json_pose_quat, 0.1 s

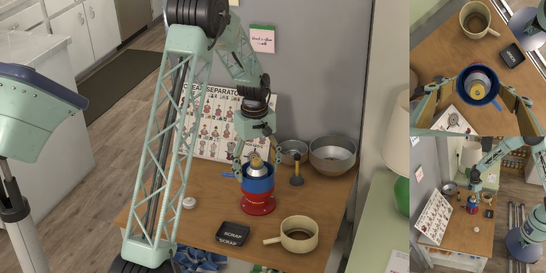R 638 -346 890, 0 0 -100, -29 96 0, 119. Base. Camera -825 -172 1992, 84 0 -54, -6 -100 -8
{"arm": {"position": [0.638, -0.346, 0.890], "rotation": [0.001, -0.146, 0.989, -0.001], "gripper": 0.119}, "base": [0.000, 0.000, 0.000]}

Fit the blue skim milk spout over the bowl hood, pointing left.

{"arm": {"position": [0.638, -0.346, 0.889], "gripper": 0.135}}
